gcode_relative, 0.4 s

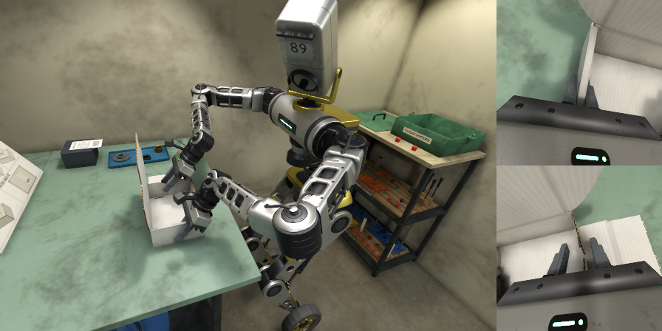R 503 -111 56, 67 -1 -75, -1 -100 1, 40. L 494 114 24, 58 0 -82, 1 -100 0, 9. Base. Camera 530 661 599, -35 -78 -52, -93 37 7

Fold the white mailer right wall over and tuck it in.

T1 G91 G1 X-11.6 Y-35.9 Z39.7 A0.2 B12.5 C0.6 S32.5
T2 G91 G1 X0.0 Y0.0 Z0.0 A0.0 B0.0 C0.0 S0.0
